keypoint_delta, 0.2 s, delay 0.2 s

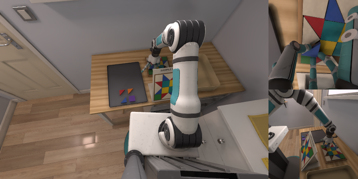R 167 777 632, 0 100 0, 75 0 -66, 27, tips 0 -21 146, 109 -36 133, 13 17 146, -13 17 147, -107 -34 135. Base. Camera 818, 0 89 46, 100 0 0

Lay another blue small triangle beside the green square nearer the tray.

R508503493488495510482503518t500501499i500500500m499499499r501499499l497499496
